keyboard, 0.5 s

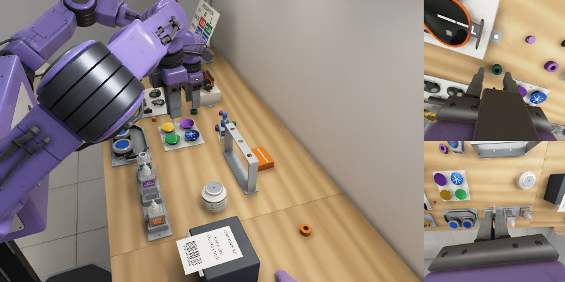R -97 410 647, 1 100 0, 44 0 -90, 10. L -76 580 977, 0 100 -1, 44 0 -90, 45. Base. Camera 626, -1 61 79, 100 1 0

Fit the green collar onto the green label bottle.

R> a75 f18 s7 x2
